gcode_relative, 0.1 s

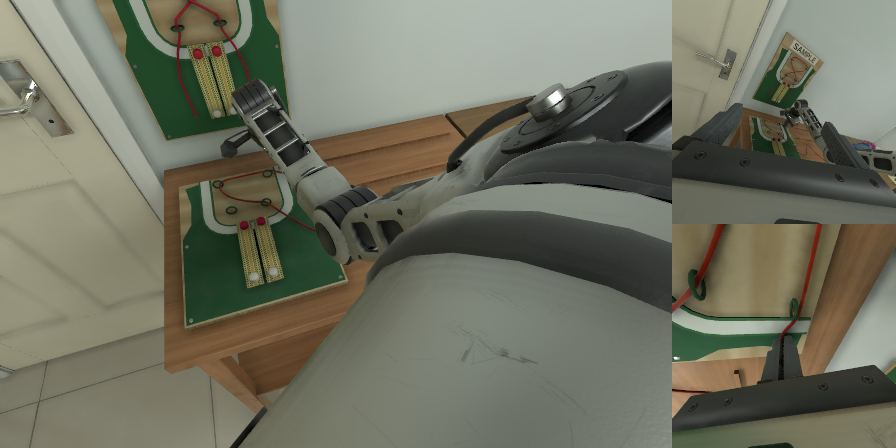R 520 -430 834, 6 -30 -95, 96 -24 14, 3. L 399 93 1147, 55 -83 -7, -78 -54 32, 110. Base. Head -52 52. Camera 87 -59 1342, 38 -48 -79, -78 -62 0

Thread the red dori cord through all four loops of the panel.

T1 G91 G1 X-12.8 Y1.0 Z-1.2 A0.1 B1.7 C-4.0 S0.0
